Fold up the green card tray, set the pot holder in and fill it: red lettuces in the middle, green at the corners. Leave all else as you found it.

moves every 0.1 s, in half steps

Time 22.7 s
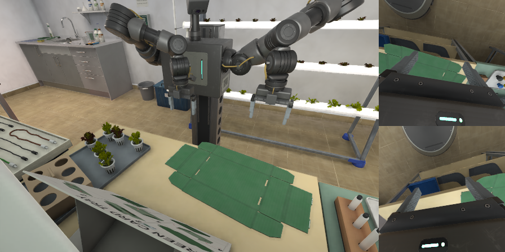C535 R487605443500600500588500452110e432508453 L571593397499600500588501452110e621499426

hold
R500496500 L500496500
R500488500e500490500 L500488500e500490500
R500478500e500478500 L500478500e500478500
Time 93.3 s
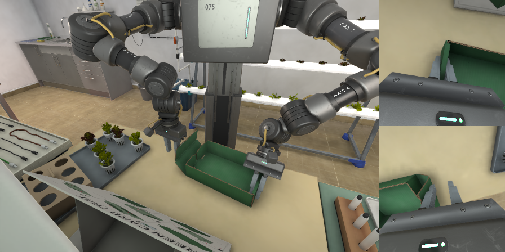C535 R479615380500600500417500556030e428513391 L544626336467581451417500556009e623535358

R534480478501500502507
R537484474497500503500
R541488473493500505508
R539496474490500506500e553490477
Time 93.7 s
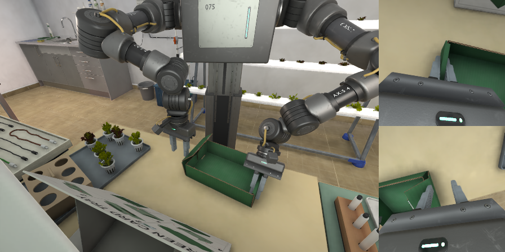C535 R487611375498600497417500556045e436511387 L544626336467581451417500556009e623535358

R535502475487500510505e558496477
R525508481483500511500e553502481
R519512488481500512500e550510484
R515516490479498513500
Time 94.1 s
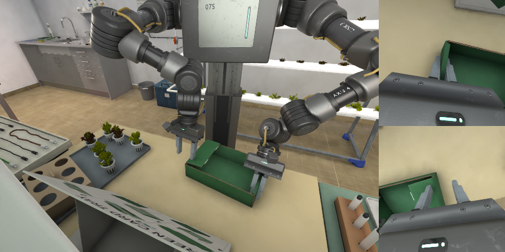C535 R491612372489598485418499557049e447511383 L545626336468581451417500556009e623535358

R514522492479498513500
R512526493481500512500
R507528495482500514486
R507528495482500514500
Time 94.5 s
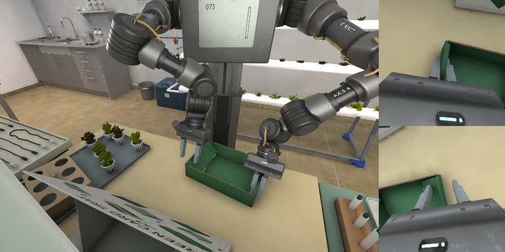C535 R494616371480593470417500556043e458515381 L545626336468581451417500556009e623535358

R509526494484500513500e571520495
R504520499491500510500
L495506498
R496506501501500502500
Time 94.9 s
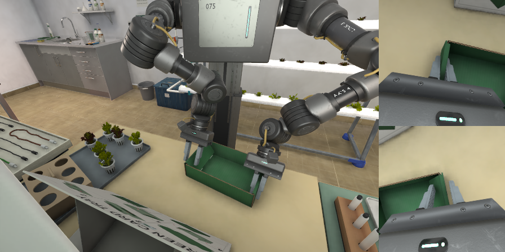C535 R495619370476590464417500556036e468517380 L544626336467581451417500556009e623535358

hold
hold
L497506497
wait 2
R499514498492500507490 L499506496493502505525
R501526497482500514487
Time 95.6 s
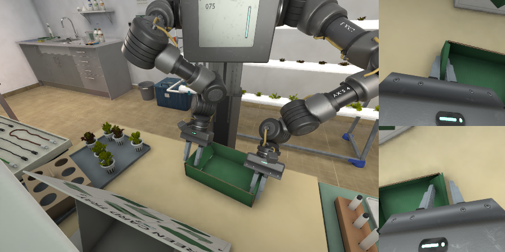C535 R495620370474589462417500556036e470519380 L544626336467581451417500556009e623535358

R501528497477500518500 L498506494
R500524500478500515481 L498504494493500503521
R496516501487500510500 L499492496494500502500
R494510502495500504492 L499476498498502501504
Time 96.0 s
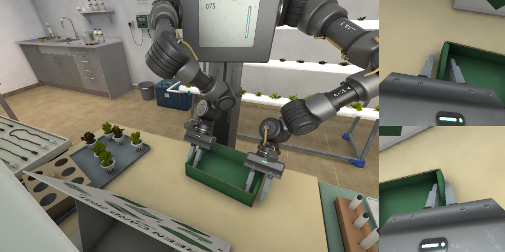C535 R496624370466580450417500556015e483527382 L544625336467580451417501556036e623534358

R493506503 L504454505506500498500
R493504503 L511438517515500490510e489438478
Re502498499 L518436529525500481500
R493504503 L523442532529500480500
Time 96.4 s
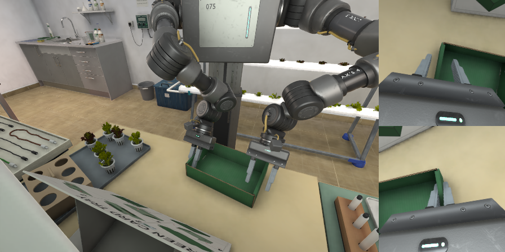C535 R495624370465579450417500556009e483527382 L546614340471587459418500557050e621523354

R493504503 L517466521518498486500
L509488507508498493500
hold
hold
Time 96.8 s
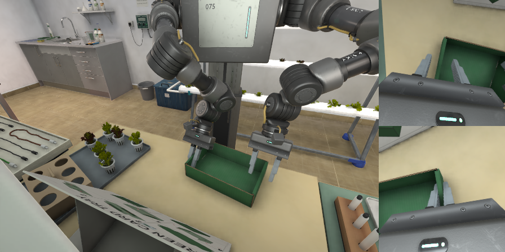C535 R495624370465579450417500556009e484526382 L549610343477591466417500556050e619518353

R498514501 L519488494507492497500
R498522501 L541474490517482493500
R498530501 L561460484526474490500
R498536501 L572454482531468486500
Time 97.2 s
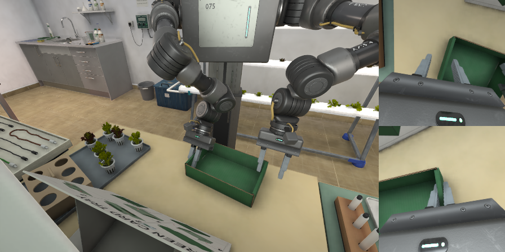C535 R495625370465579450417500556010e484528382 L556605341484595474412498547050e622512353

R498536501 L578450480535464484500
R497536499 L576450480533466485500
R497536499 L564456483530470488500
R497536497494500502518 L551466486524476490500e512460504
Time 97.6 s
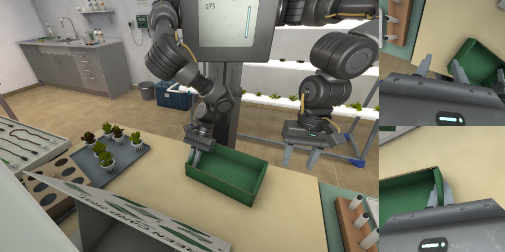C535 R495626370466581452417499556010e482528382 L572594338498600494403499524050e628502354

L528482489e501470502
L508496493505496496500e497486499
L500502496e497496499
R492526497489502511500
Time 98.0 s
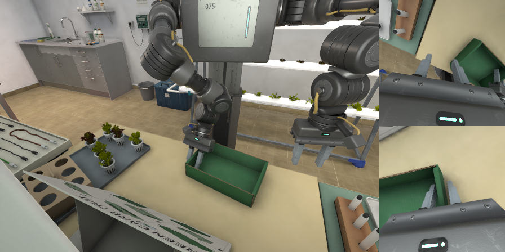C535 R496628371470583454417501556028e479527382 L575592337501600500402501518050e628498354

R490524497491502514500
R488524498492502518500
R488526498493502520500
R487528499496502521500
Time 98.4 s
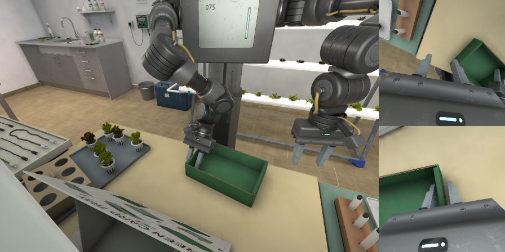C535 R495628371467583456417496555028e480528382 L576592337501600500402501518050e627498354

hold
R490524496488502513500 L499502496
R493500494483502507500
R496478495482504499500e522494502
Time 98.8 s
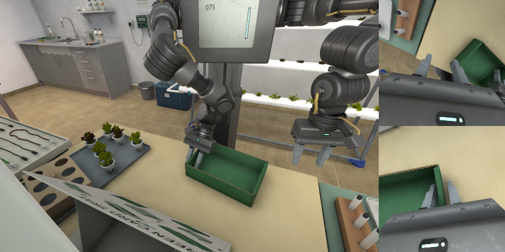C535 R495627371465583457417494555028e481527382 L575592337501600500402501518050e627498354

R501470504497504488500e484468493
R513474521522502478500
R520482535541502468500
R528486543554500463480
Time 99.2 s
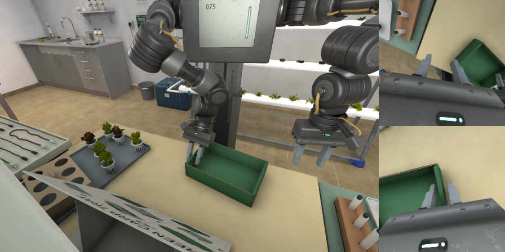C535 R498622375478592469418499557028e469519380 L576592337501600500402501518050e627498354

R528488538554500463500
R522490532547500466500
R500492526530500477500
R472496522
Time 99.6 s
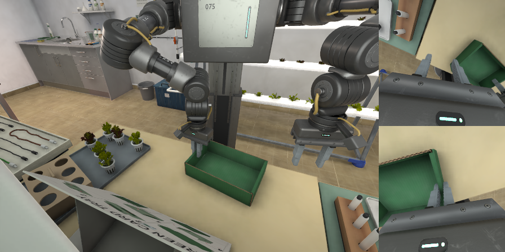C535 R501620382499600500418499557009e451517383 L575592337501600500402501518050e627498354

R448500527
R433502531e431492521
R423502533e429492526
R422500536e426494532
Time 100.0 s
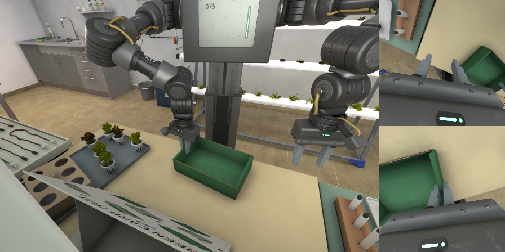C535 R488620387500600500418500557009e438516387 L575592337501600500402501518050e627498354

R422500536502500499500e424494537
R429500533
R442502527
R457502522502500499535
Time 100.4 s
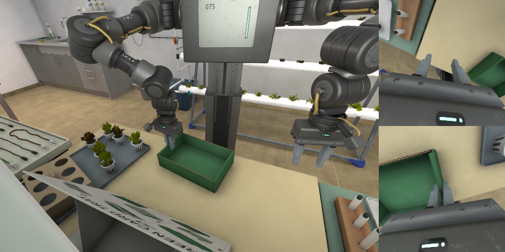C535 R473620394500600500417500556009e423515395 L575592337501600500402501518050e627498354

R475500512
hold
hold
hold
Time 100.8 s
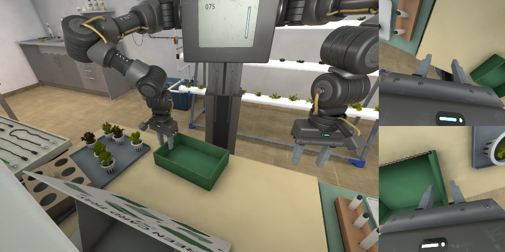C535 R470620396501600501417500556044e420515397 L575592337501600500402501518050e627498354

hold
hold
hold
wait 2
L501500502
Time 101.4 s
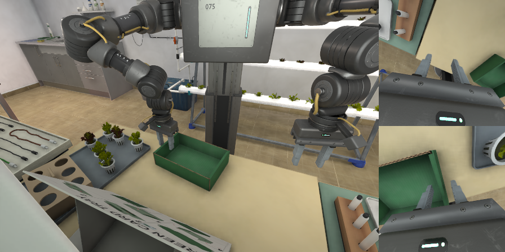C535 R470620396500600501417500556044e420515397 L575592337501600500402501518050e627498354

hold
hold
hold
R491478495
R481454490
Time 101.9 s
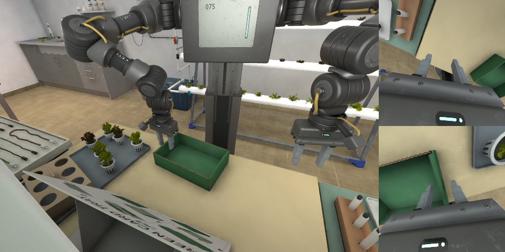C535 R470618395500600501417500556044e419514397 L575592337501600500402501518050e627498354

R471430486
R464420486e470426521
R456422481500506500500e468424528
R449432480501512502486e461440537
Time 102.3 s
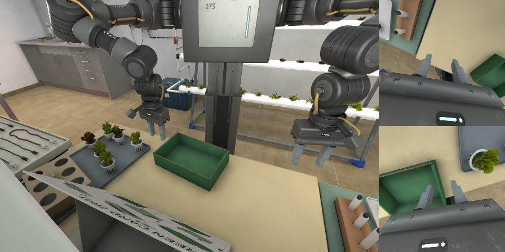C535 R462603392501600501418500558044e413499402 L575592337501600500402501518050e627498354

R440448474501522502500e457458543
R434466468500530500500e458470545
R422484462500542500500e461484543
R416498462500548500500e466498539
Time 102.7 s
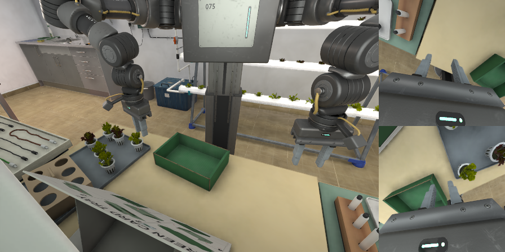C535 R449595386501600501432500574030e404493411 L575592337501600500402501518050e627498354

R411504460500552500500
R411508460498554501500
R409510461499554503500
R408508459499554503500
